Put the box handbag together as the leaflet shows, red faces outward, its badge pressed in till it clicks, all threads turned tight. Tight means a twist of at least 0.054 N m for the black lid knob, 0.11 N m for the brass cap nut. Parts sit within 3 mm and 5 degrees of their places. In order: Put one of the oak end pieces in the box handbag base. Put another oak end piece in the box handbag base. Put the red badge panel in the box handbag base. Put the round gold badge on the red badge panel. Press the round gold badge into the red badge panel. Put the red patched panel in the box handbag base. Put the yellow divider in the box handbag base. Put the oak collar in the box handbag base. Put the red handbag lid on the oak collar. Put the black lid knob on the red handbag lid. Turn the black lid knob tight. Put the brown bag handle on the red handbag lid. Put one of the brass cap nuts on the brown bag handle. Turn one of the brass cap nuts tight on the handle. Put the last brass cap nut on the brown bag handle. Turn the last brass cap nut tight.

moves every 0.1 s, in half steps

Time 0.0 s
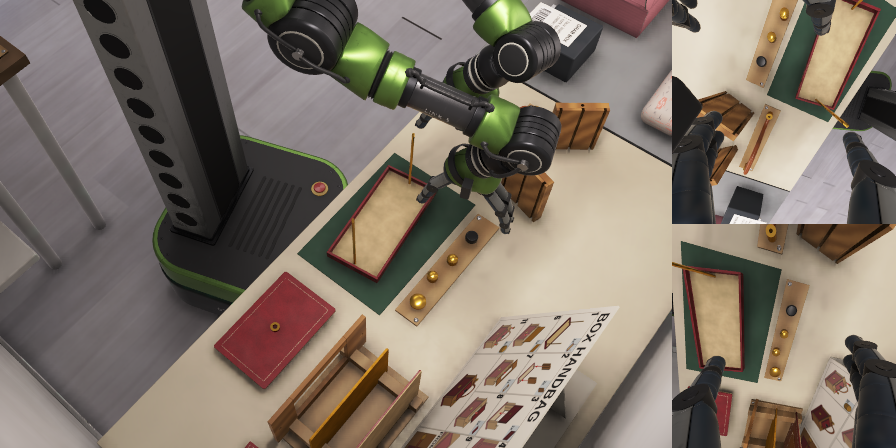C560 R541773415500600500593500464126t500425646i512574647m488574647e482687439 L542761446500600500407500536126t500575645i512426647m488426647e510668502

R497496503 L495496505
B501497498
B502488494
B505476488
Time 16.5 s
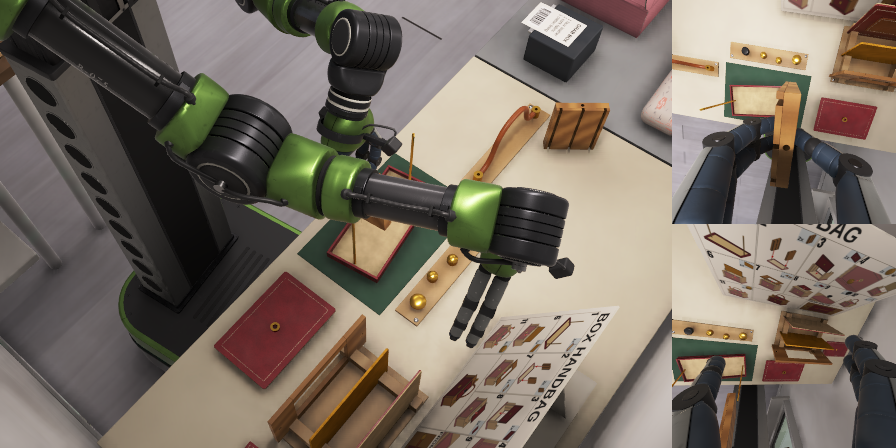C560 R536733358479597486464479409126t500425646i512574647m488574647e461680382 L496739412512599500441507420013t500516644i512486646m488486646e458714494

hold
hold
hold
hold
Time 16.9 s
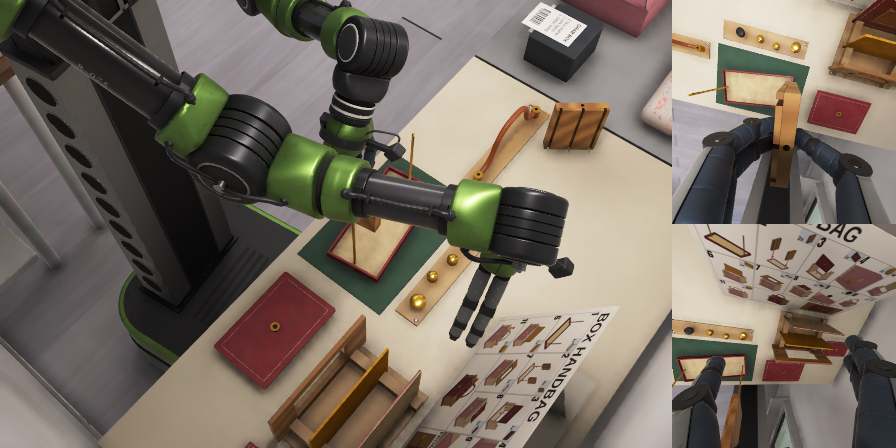C560 R536733358479597486464479409126t500425646i512574647m488574647e461680382 L494740411502600503447504416013t500516644i512486646m488486646e459713493

hold
hold
hold
R497496503 L499500502
Lt500478490m500522489
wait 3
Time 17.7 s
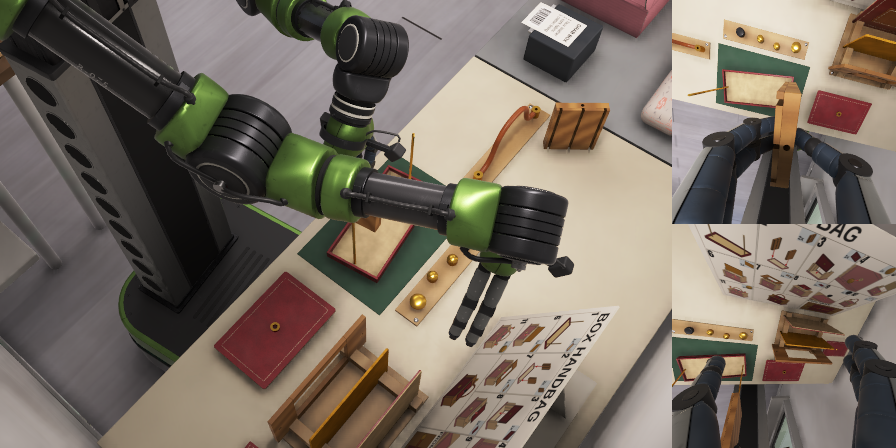C560 R536733359479597486464479409126t500425646i512574647m488574647e461680383 L494741411503600503447504416013t500516644i512486646m488486646e459713493

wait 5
L498502501502500499500
L498504501
L500508500504500499500
L500508500
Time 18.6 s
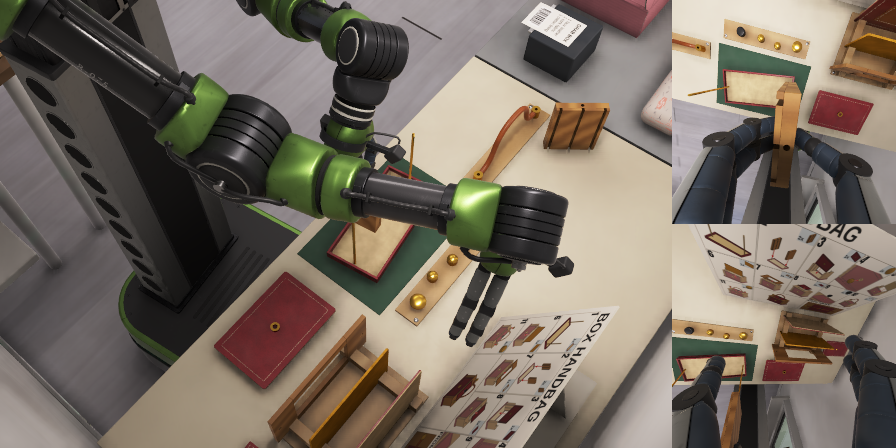C560 R536733359479597486464479409126t500425646i512574647m488574647e461680383 L494741411503600504447505416013t500516644i512486646m488486646e459713493

L500508500
L498508501501500498500
L498508501
L498508501
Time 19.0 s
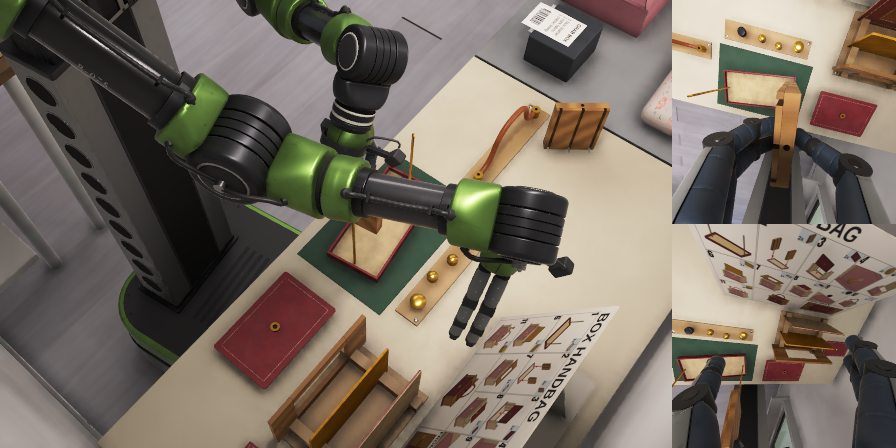C560 R536733359479597486464479409126t500425646i512574647m488574647e461680383 L494743411504600506447507416013t500516644i512486646m488486646e459713493

L498508501
L498508501
L499508502
L499508502
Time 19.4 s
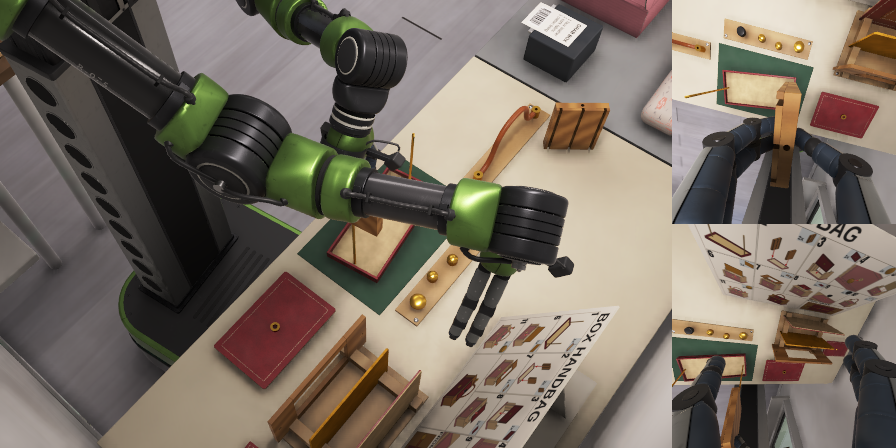C560 R536733359479597486464479409126t500425646i512574647m488574647e461680383 L495745411504600506447507416013t500516644i512486646m488486646e459713493

L499506502
hold
hold
hold
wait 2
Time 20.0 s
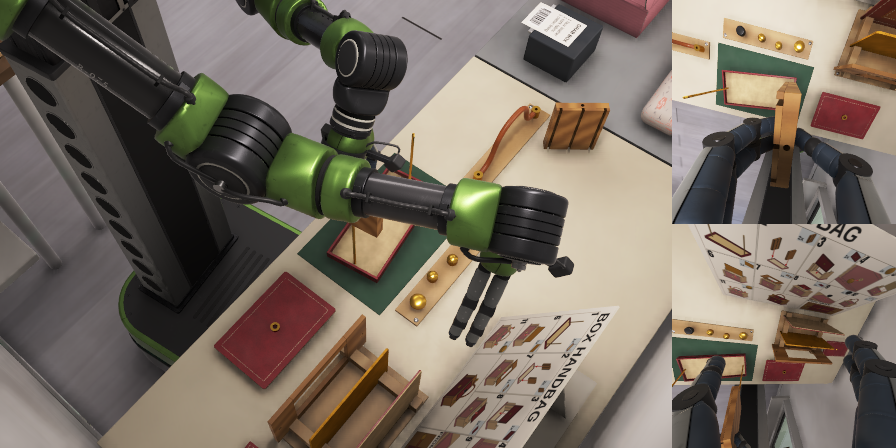C560 R536733359479597486464479409126t500425646i512574647m488574647e461680383 L495746411504600506447507416013t500516644i512486646m488486646e459713494

hold
L496518501
L496538501
L496558501
L498566501500502500500
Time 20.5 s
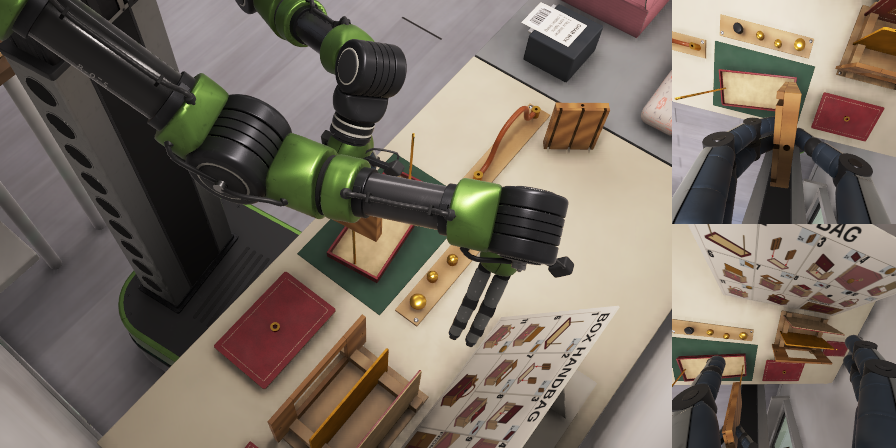C560 R536733359479597486464479409126t500425646i512574647m488574647e461680383 L494751411504600506447507416013t500516644i512486646m488486646e458714495

L499572502
L499574502
L499574502
L498574501
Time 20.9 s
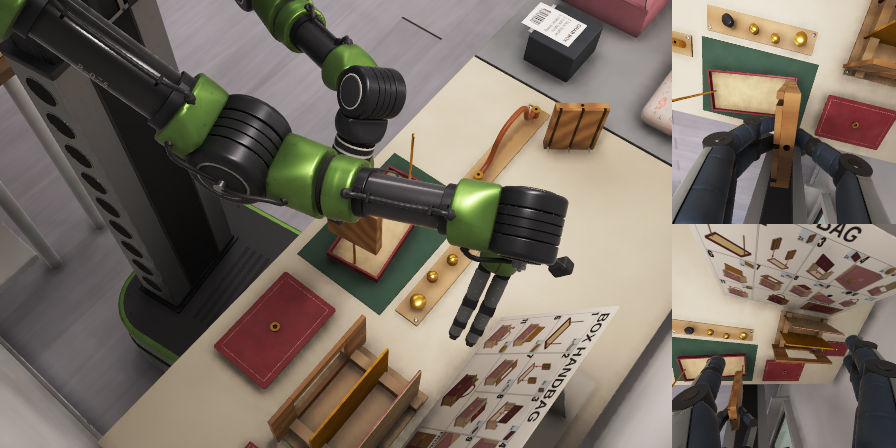C560 R536733359479597486464479409126t500425646i512574647m488574647e461680383 L494763411504600506446507416013t500516644i512486646m488486646e457714496

L496574501
L497574503
L497570503
L499564502
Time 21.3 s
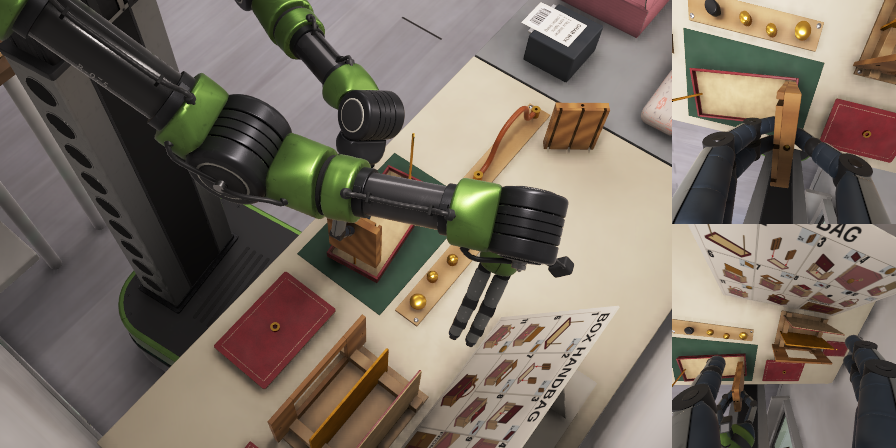C560 R536733359479597486464479409126t500425646i512574647m488574647e461680383 L494776411504600506446507416013t500516644i512486646m488486646e457714497

L498548501
L498532501
L498520501
L498514501
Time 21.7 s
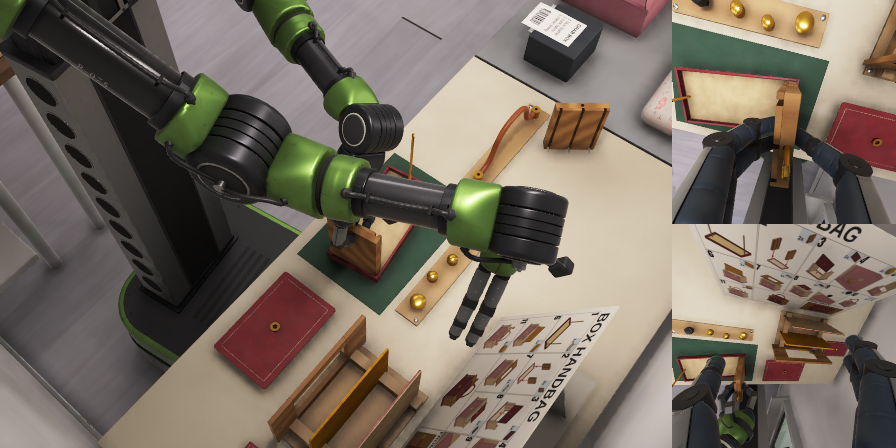C560 R536733359479597486464479409126t500425646i512574647m488574647e461680383 L494783411504600506446507416013t500516644i512486646m488486646e457714496

hold
hold
hold
hold
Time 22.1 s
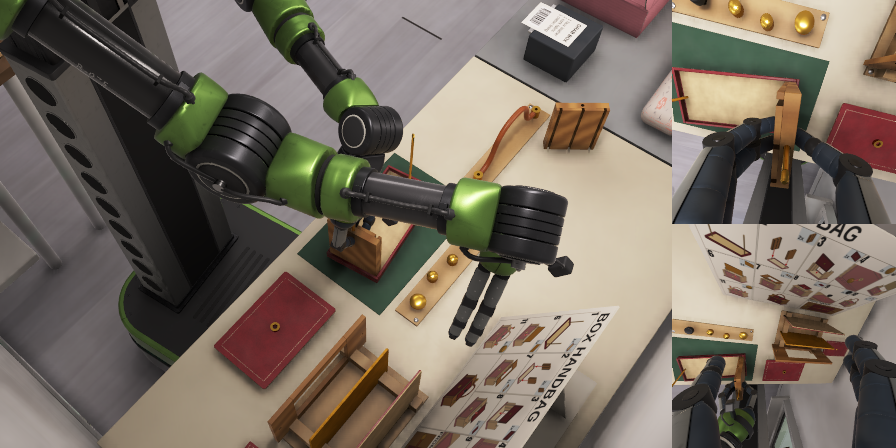C560 R536733359479597486464479409126t500425646i512574647m488574647e461680383 L494783411504600506446507416013t500516644i512486646m488487646e457714496

R495500505492490488500t500508500i500492500m500492500 L499502502t500489496i500511496m500512496
R493504510487478475500t500512500i500488500m500488500 Lt500500501i500501500m500501500
R488508518477464461500t500511500i500489500m500489500 Lt500501500i500499500m500499500
R485510521471454450500t500502500i500499500m500499500 Lt500502500i500497500m500497500
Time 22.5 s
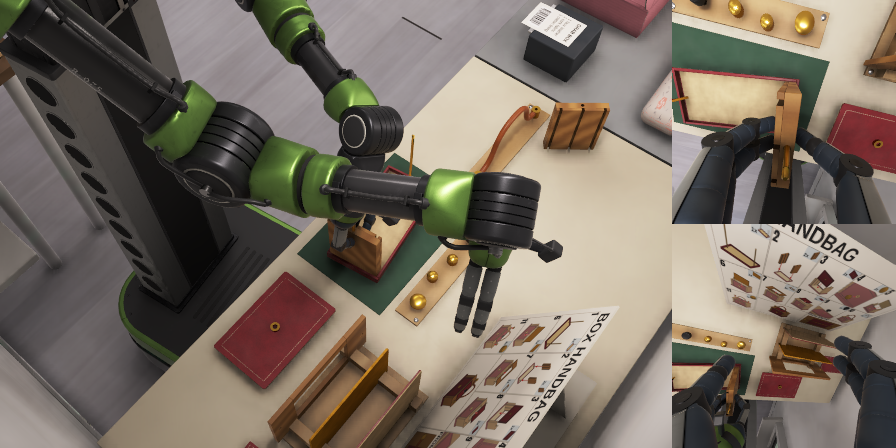C560 R536734360496597476473476407107t500437646i512562647m488562647e455688386 L494784411504600506446507416017t500519645i512485646m488485647e457714496

R484510523466446445500t500513501i500491501m500491501 Lt500503499i500496499m500496499
R484512525464440444500t500504500i500497500m500497500 L498494501t500508500i500490500m500490500
R485514527461436449500t500514501i500489501m500489501 L498478499t500511500i500489500m500489500
R485516527458434454500t500495499i500502499m500502499 L498462499t500507501
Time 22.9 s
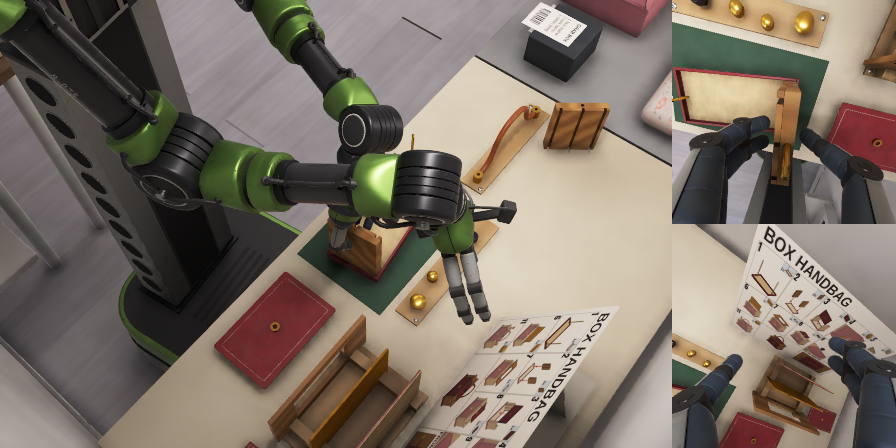C560 R535736363531588464492465407094t500445647i512556648m488556648e437702394 L494783411504600506446507416032t500526645i512477646m488477646e457714496

R485516527455432459500t500494499 L496448499
R485518527453430465500i500505499m500505499 L496440499
R485518529452428470500 L494430500
R487518528449426475500 L491422507499496498500
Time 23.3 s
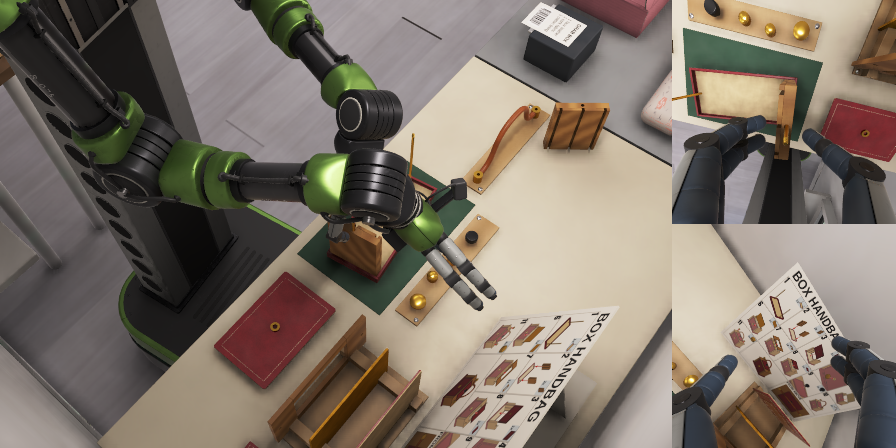C560 R533739368566566464520438424103t500439646i512559647m488559647e421709400 L494772411504600505446507416039t500529645i512472646m488473646e457714497

R487518527448426477500 L492410525498490494500
R487520527447426480500 L498402546497482490500
R487518527445428482500 L523408568497480488500
R489518526446428484500 L552422581495480489500
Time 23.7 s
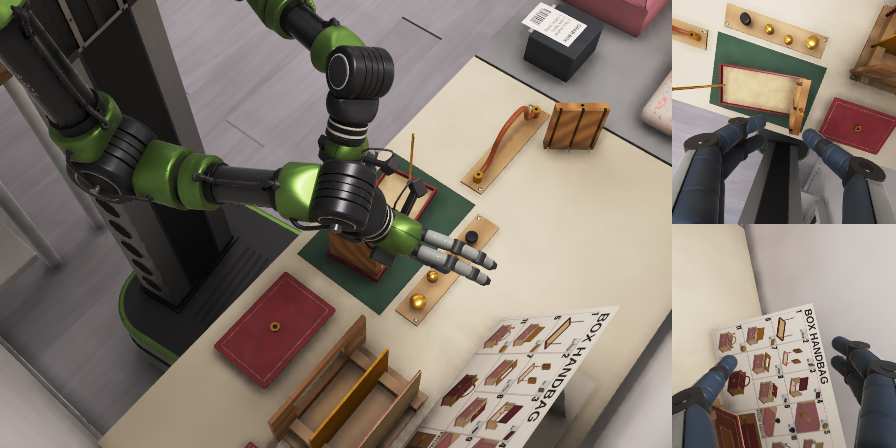C560 R532741371583550476535419453103t500439646i512560647m488560647e411712403 L494759416508600504453507412039t500529645i512472646m488472646e453714503

R489518526445428488500 L579442588497482488500
R491518525443428491500 L595458588497482490500
R492518523442430491500 L605470585497484490500
R492516523442430493500 L610478583498486492500
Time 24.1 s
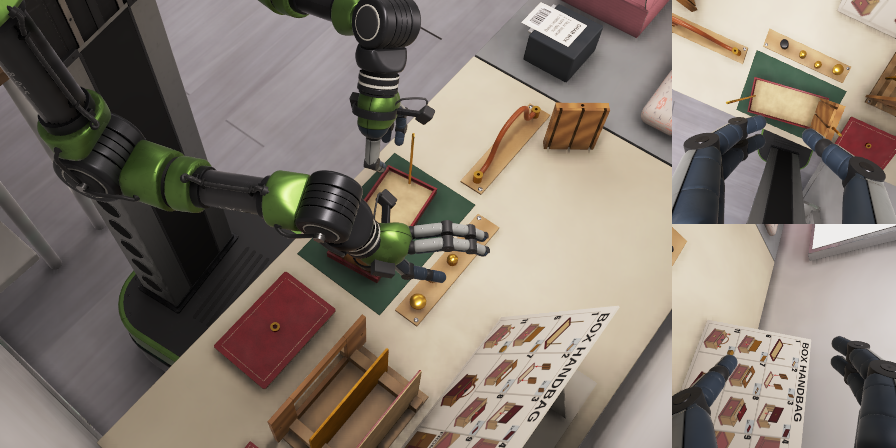C560 R531744376592539501539408503103t500439646i512560647m488560647e406713405 L511750432513599502463507407039t500529645i512472646m488472646e450714506

R492516523440430494500 L614486580500488492500
R490514524441430496500 L615490578500488492500
R492514523439432496500 L617496577500488492500
R494512522439432498500 L619500575498488492500
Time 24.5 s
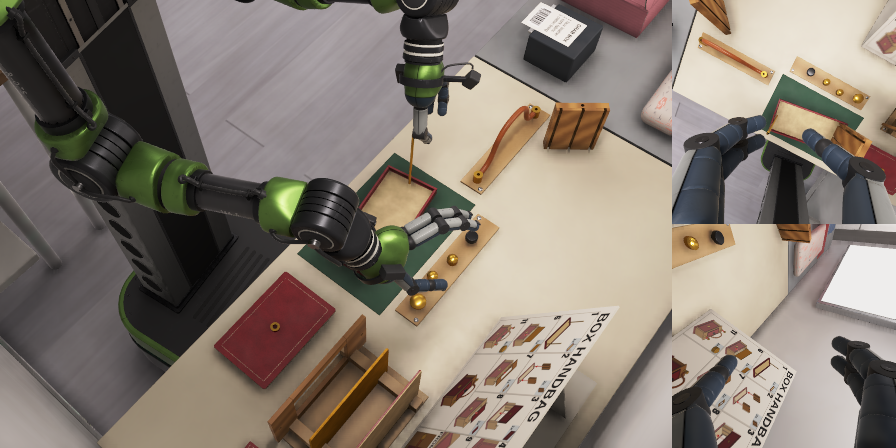C560 R530746380589540521529414542103t500439646i512560647m488560647e405713405 L527749443516599502469507405039t500529645i512472646m488472646e452714503

R494512522437432499500 L619506575498488492500
R494512522438432501500 L620508572498488492500
R494512522436434501500 L621512570500488492500
R494510522436434501500 L621516568500490492500
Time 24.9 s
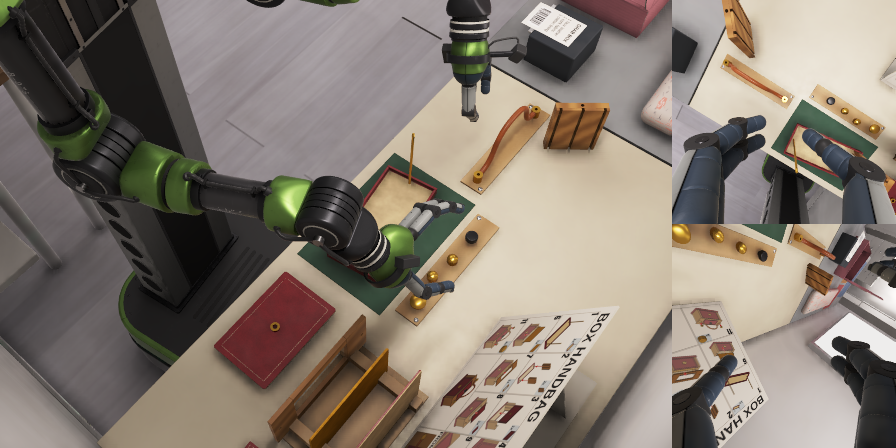C560 R529749384576553539502439579103t500439646i512560647m488560647e406713405 L549750456520598502477507403039t500529645i512472646m488472646e461714499

R496510522436436501500 L620522566500488492500
R496510522436436501500 L619526562498488492500
R496510522436436501500 L620530558498488492500
R496508522437438503500 L619534556498488492500
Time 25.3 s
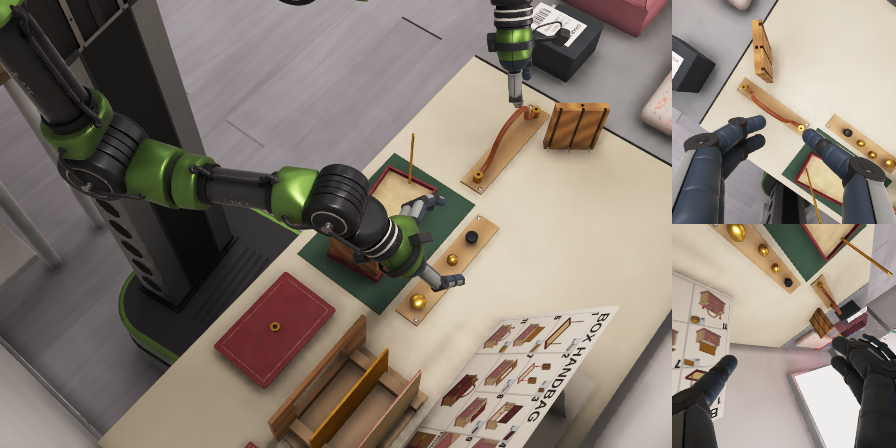C560 R528751388560568542471470591103t500439646i512560647m488560647e407713405 L570755466523597502483506402039t500529645i512472646m488472646e473712498

R495506520443446503500 L618542552497488490500
R496504516453456503500 L617550546497486490500
R496502509471472500500 L612560537497486490500
R495500505485486500500 L604566529497486490500
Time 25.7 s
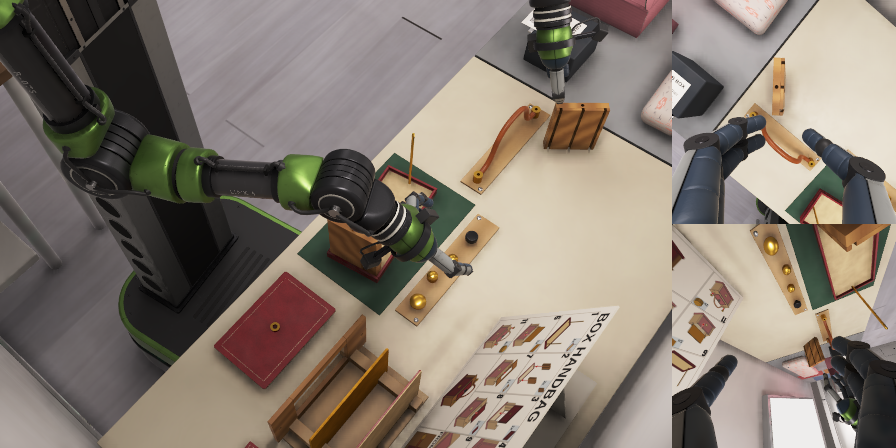C560 R528752390549579536450492586103t500439646i512560647m488560647e408713406 L589764474527596502491505401039t500529645i512472646m488472646e488708498

R496500501 L586564519497486490500
L568554512498488492500
L541534505
L519516503
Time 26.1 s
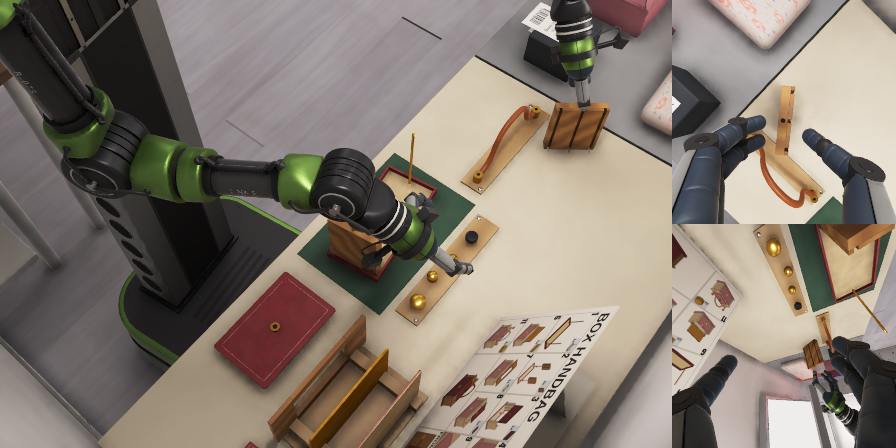C560 R528753390549580536449493586103t500439646i512560647m488560647e407713406 L600772476530595503497504400039t500529645i512472646m488472646e499702498

hold
hold
hold
hold
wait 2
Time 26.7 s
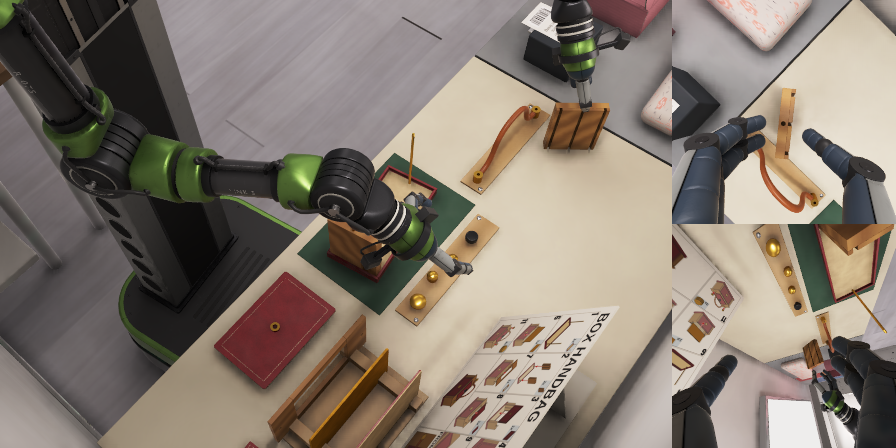C560 R528753390549579536449493586103t500439646i512560647m488560647e407713406 L601773476530595503497504400039t500529645i512472646m488472646e499702498

L497496497
hold
hold
L496498499
hold
R498500499
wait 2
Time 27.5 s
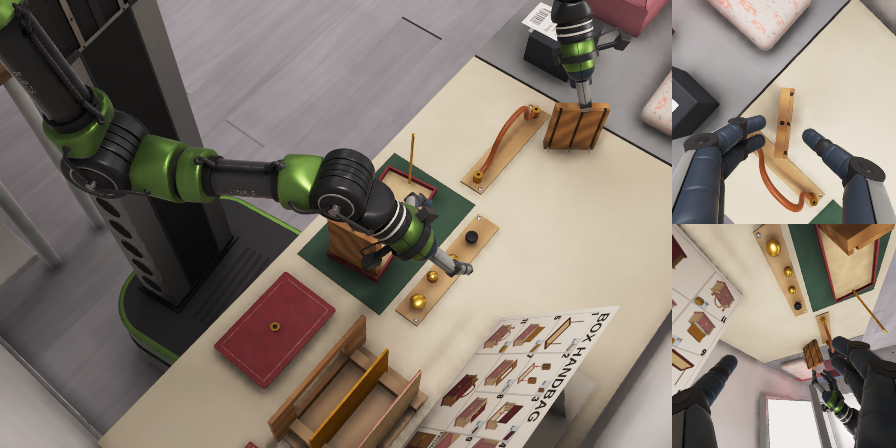C560 R528753390549579536449493586103t500439646i512560647m488560647e407713406 L601773476530595503497504400039t500529645i512472646m488472646e499702498

hold
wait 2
L501510498
L506524498499502498500
L510534497
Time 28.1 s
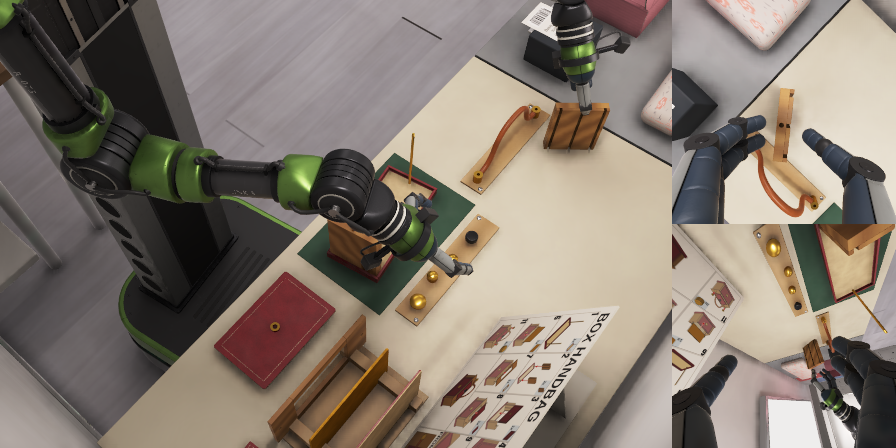C560 R528753390549579536449493586103t500439646i512560647m488560647e407713406 L601775475531595503497504400039t500529645i512472646m488472646e500702498

L510536499
L510532499
L508530500
L508528500
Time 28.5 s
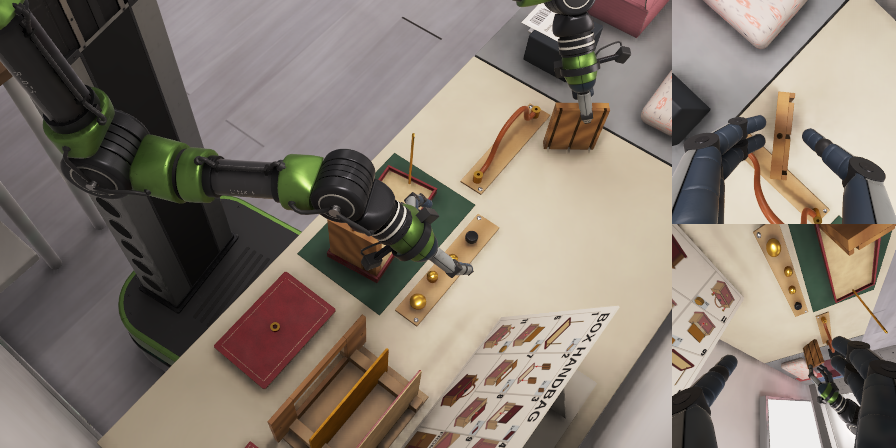C560 R528753390549579536449493586103t500439646i512560647m488560647e407713406 L603780475531595503496504400039t500529645i512472646m488472646e504699498

L506526500
L506526500
L506524500
L502518501
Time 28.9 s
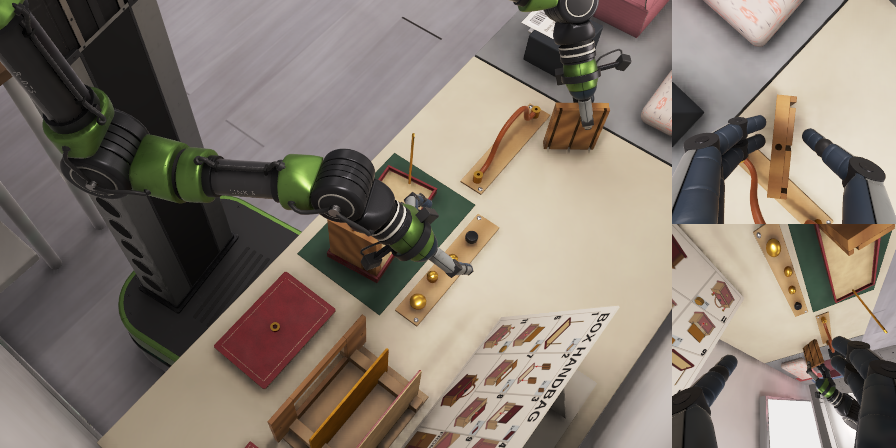C560 R528753390549579536449493586103t500439646i512560647m488560647e407713406 L605786475531595503497504400039t500529645i512472646m488472646e509696498

hold
hold
hold
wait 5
Lt500495500i500504500m500504500
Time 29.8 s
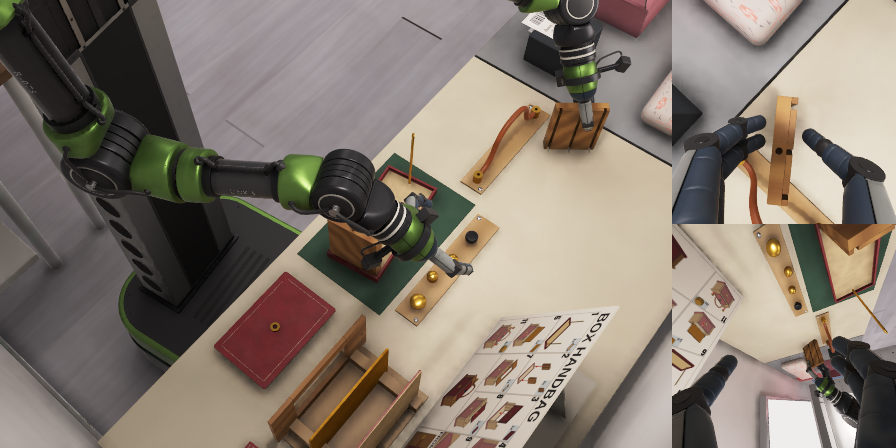C560 R528753390549579536449493586103t500439646i512560647m488560647e407713406 L605787475531595503497504400039t500529645i512472646m488472646e511694498

hold
Lt500495500i500504500m500504500
Lt500495500i500504500m500504500
Lt500495500i500504500m500504500
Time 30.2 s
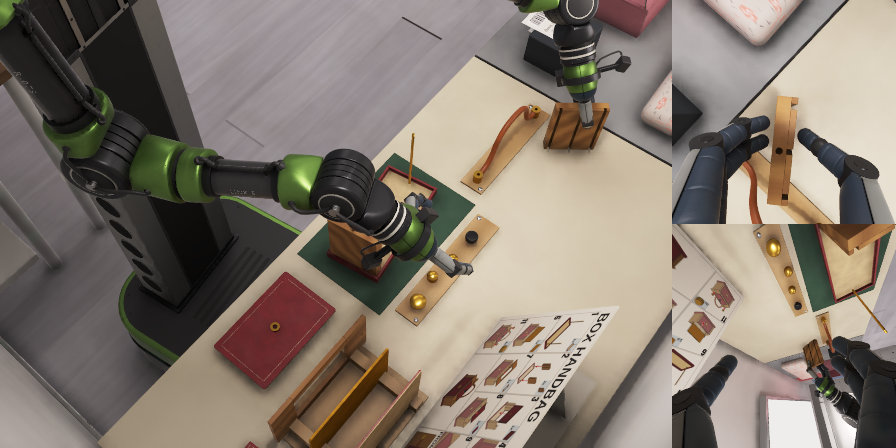C560 R528753390549579536449493586103t500439646i512560647m488560647e407713406 L605787475531595503497504400030t500524645i512476646m488476646e511694498

Lt500495500i500504500m500504500
Lt500495500i500504500m500504500
Lt500495500i500504500m500504500
Lt500495500i500504500m500504500
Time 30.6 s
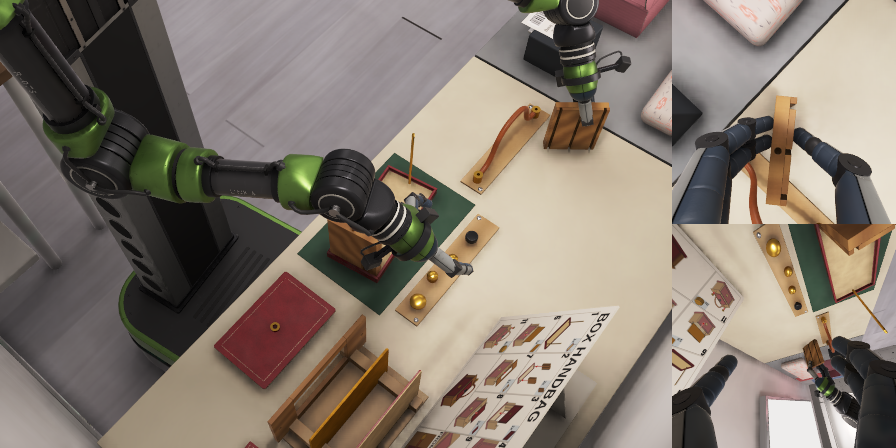C560 R528753390549579536449493586103t500439646i512560647m488560647e407713406 L605787475531595503497504400017t500516646i512482646m488482646e511694498

Lt500499500i500504500m500504500
Lt500495498i500503499m500503499
L498496501t500485493i500510496m500510496
Lt500475487i500517493m500517493
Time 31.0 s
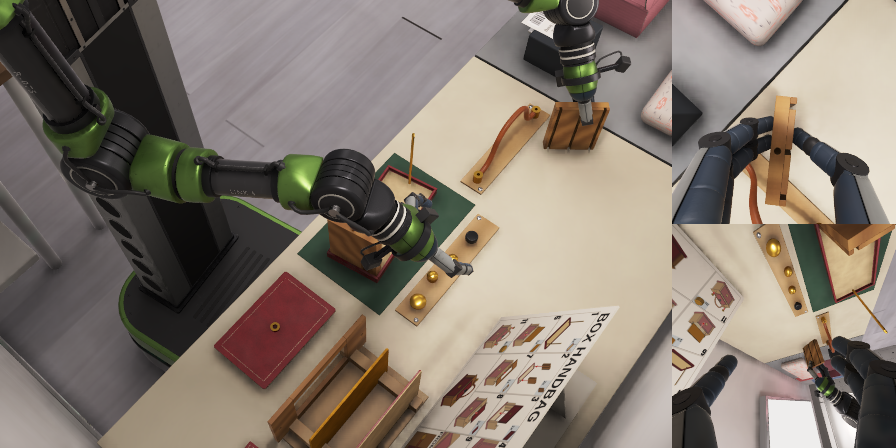C560 R528753390549579536449493586103t500439646i512560647m488560647e407713406 L605787476531595503496504400014t500514645i512483646m488483646e511694498

Lt500474486i500519492m500520492
Li500520492m500520491
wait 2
L496496499
hold
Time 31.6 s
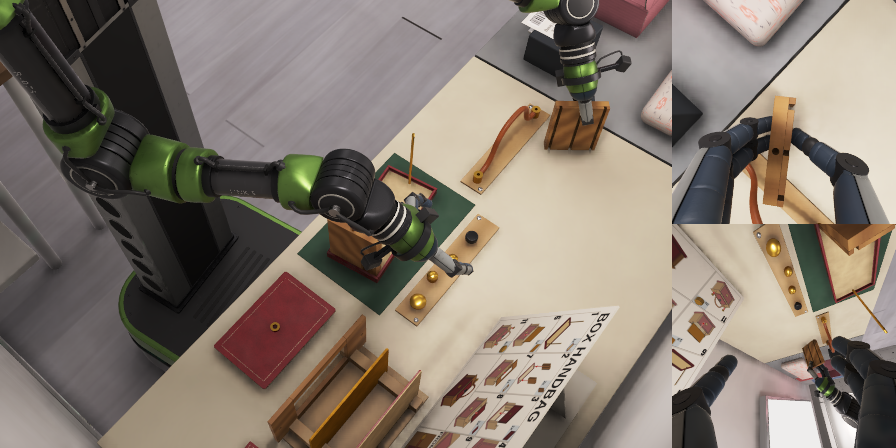C560 R528753390549579536449493586103t500439646i512560647m488560647e407713406 L605787476531595503497504400013t500513644i512483646m488483646e511694498

hold
L496482499
L496468499
L495450497500502500500t500477488i500520491m500521491
L490436493500504500500
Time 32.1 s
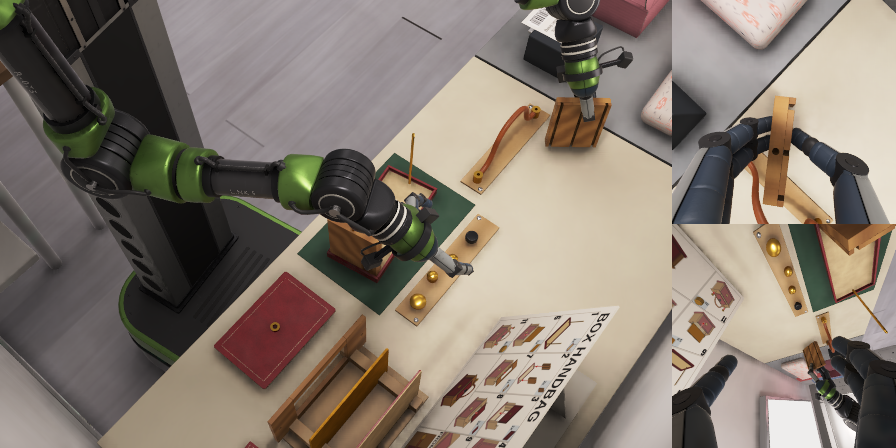C560 R528753390549579536449493586103t500439646i512560647m488560647e407713406 L605783475531595502496504400013t500513644i512483646m488483646e508696498

L482410486500508500500
L471392479500512500500
L461378473500516500500
L452374470502520499500
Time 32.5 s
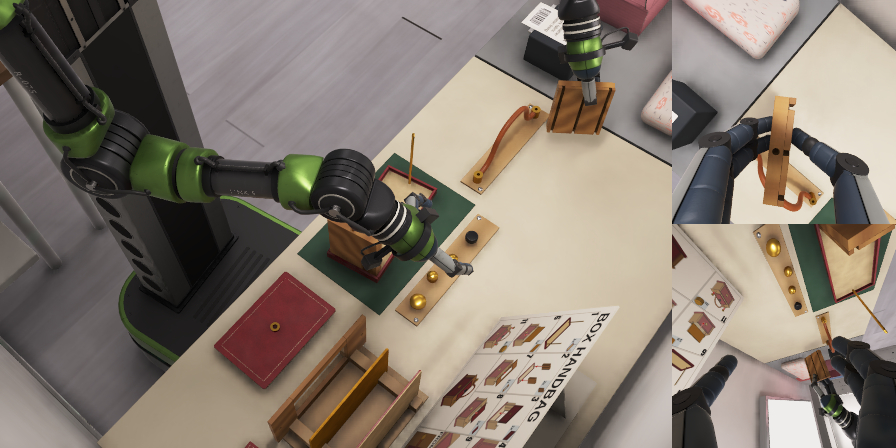C560 R528753390549579536449493586103t500439646i512560647m488560647e407713406 L602767473532595500490504401013t500513644i512484646m488484646e500701498

L439378467500520500500
L426384467500522500500
L411398465501522502500
L399408464501522502500
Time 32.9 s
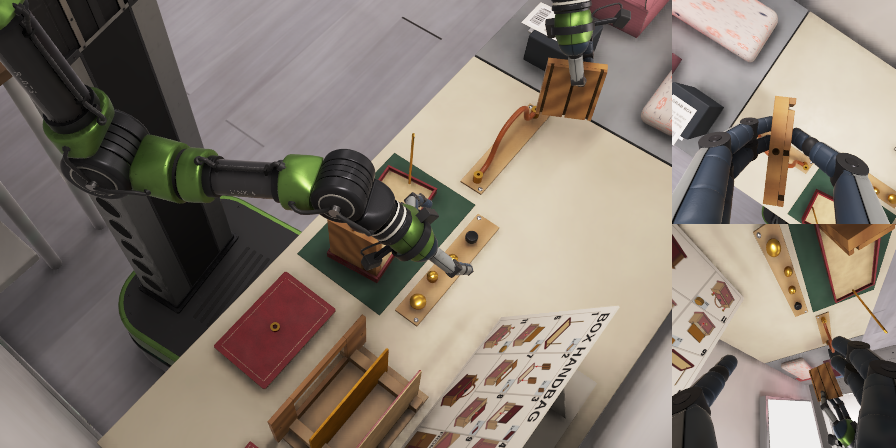C560 R528753390549579536449493586103t500439646i512560647m488560647e407713406 L591748467532595497479504402013t500513644i512484646m488484646e492706497

L386424465501522502500
L378438465500522500500
L371456468500522500500
L366470467501520502500
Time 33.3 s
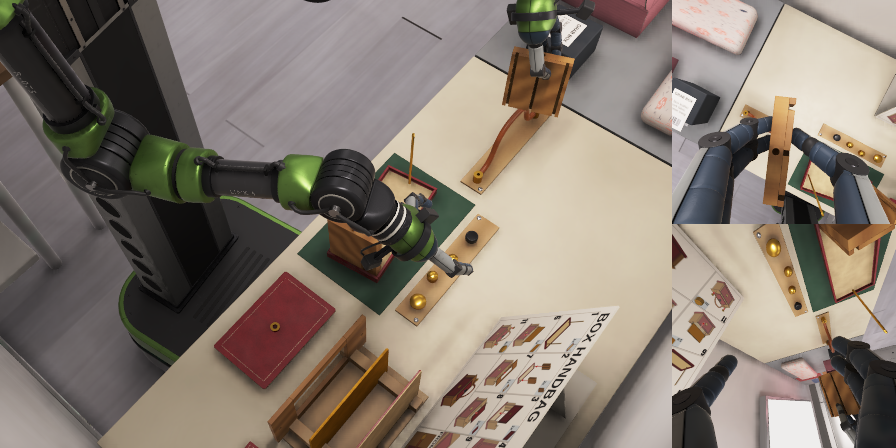C560 R528753390549579536449493586103t500439646i512560647m488560647e407713406 L573738462532595493467504406013t500513644i512484646m488484646e480710497

L363482470501520502500
L363492472501518502500
L362504474499518502500
L362512474499516502500
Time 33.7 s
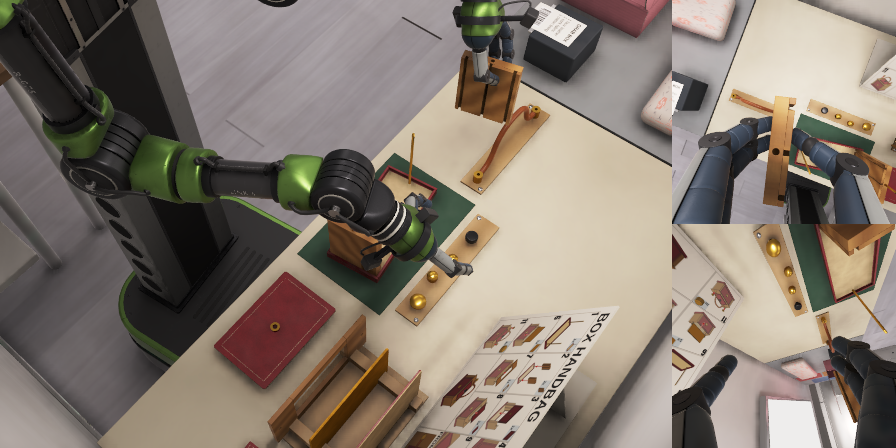C560 R528753390549579536449493586103t500439646i512560647m488560647e407713406 L551736457530595491458505410013t500513644i512484646m488484646e463713499

L363518476499516502500
L369522478500514500500
L387520484500512500500
L409518488500510500500
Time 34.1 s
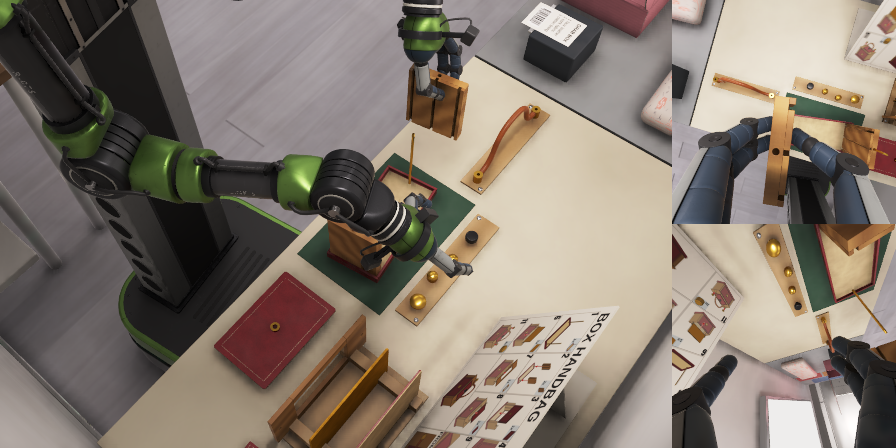C560 R528753390549579536449493586103t500439646i512560647m488560647e408713406 L530739453529595488450505413013t500513644i512484646m488484646e446714505

R498498501 L442510493
L470506496
hold
hold
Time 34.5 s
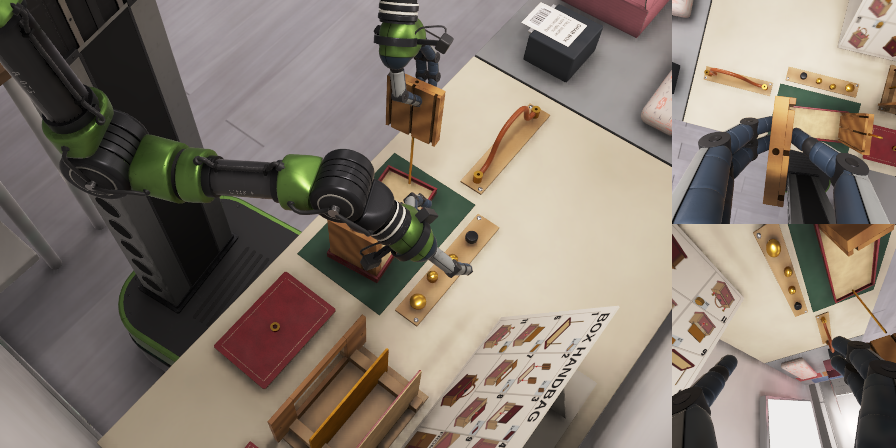C560 R528753390549579536449493586103t500439646i512560647m488560647e408713406 L523741452529595487448505415013t500513644i512484646m488484646e440713508

hold
hold
hold
Lt500478489m500521490
L499500502
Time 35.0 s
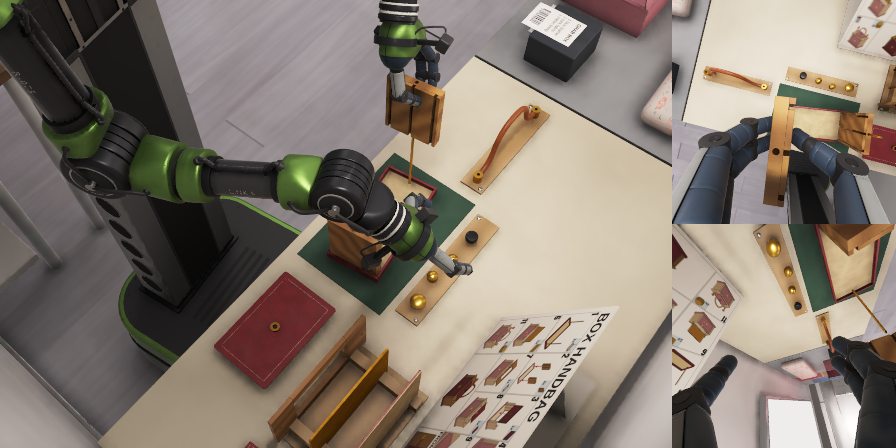C560 R528753390549579536449493586103t500439646i512560647m488560647e408713406 L523741452529595487448504415013t500514644i512484646m488484646e440713508

hold
hold
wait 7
L498500499502500499500
L497504497504500499500
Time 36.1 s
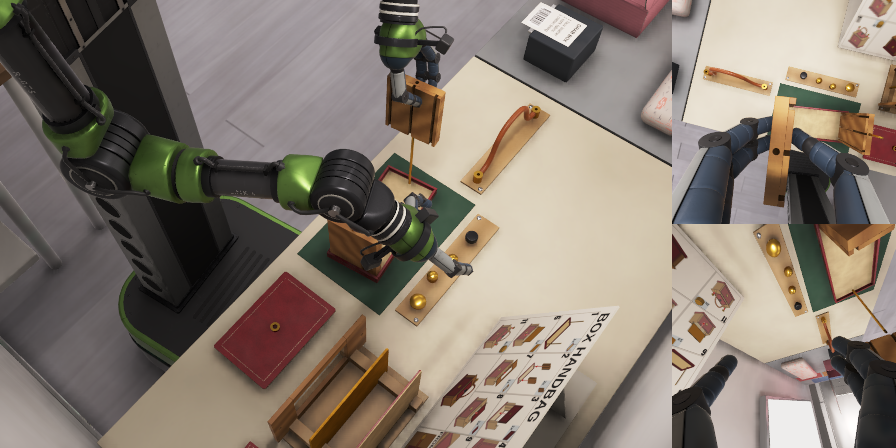C560 R528753390549579536449493586103t500439646i512560647m488560647e408713406 L523741452529595487448504415013t500514644i512484646m488484646e440713508

L496508495
L496508495504500499500
L497510497
L498510499
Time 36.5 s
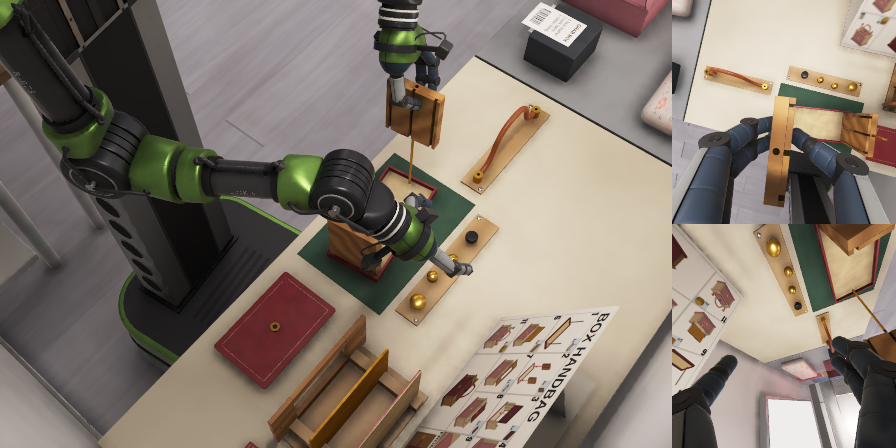C560 R528753390549579536449493586103t500439646i512560647m488560647e408713406 L523743451529595489448507415013t500514644i512484646m488484646e441713508

L498510501
L498510501
L498512501
L498514501
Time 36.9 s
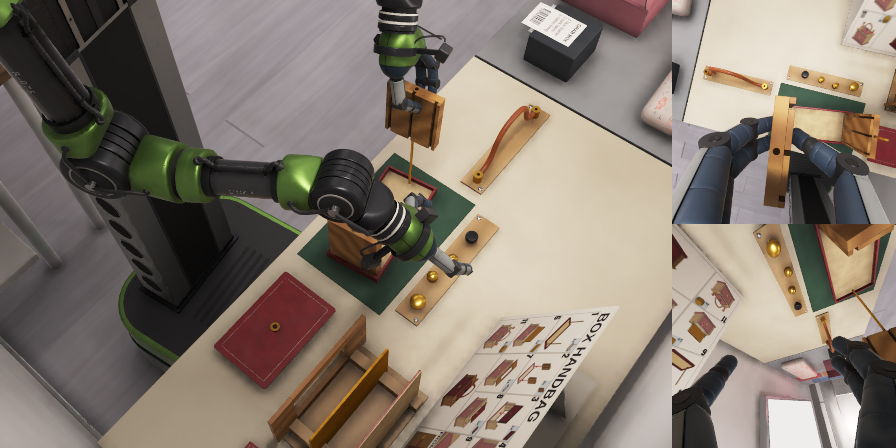C560 R528753390549579536449493586103t500439646i512560647m488560647e408713406 L523744451529595490448507415013t500514644i512484646m488484646e440713508

hold
hold
hold
hold
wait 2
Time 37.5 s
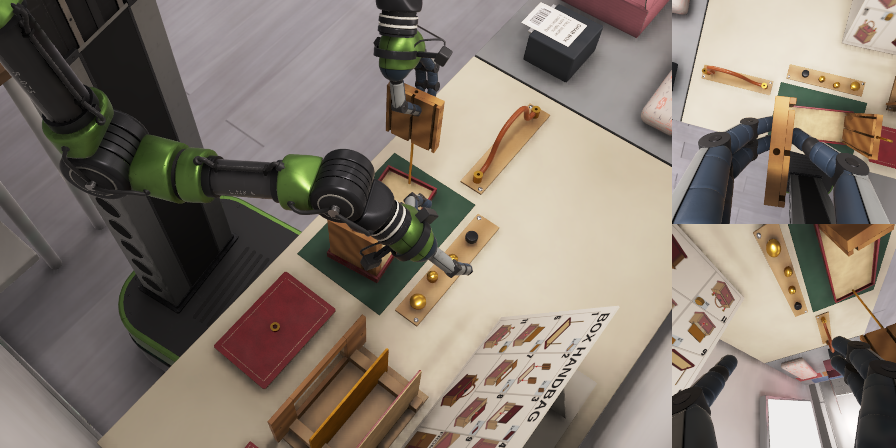C560 R528753390549579536449493586103t500439646i512560647m488560647e408713406 L523746451529595490448507415013t500514644i512484646m488484646e440713508

L498520501
L498540501t500478490i500521491
L497562503
L499568502
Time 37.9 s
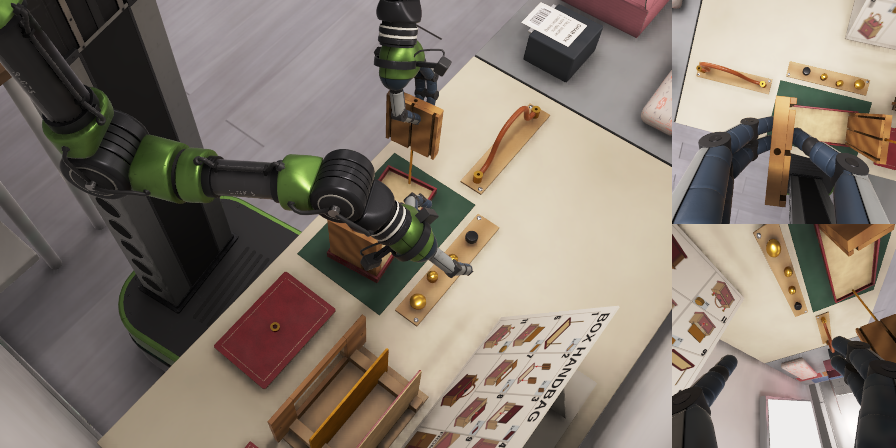C560 R528753390549579536449493586103t500439646i512560647m488560647e408713406 L523752451529595490448507415013t500514645i512484646m488484646e439713509

L497572503
L496574501
L496574501
L498574501
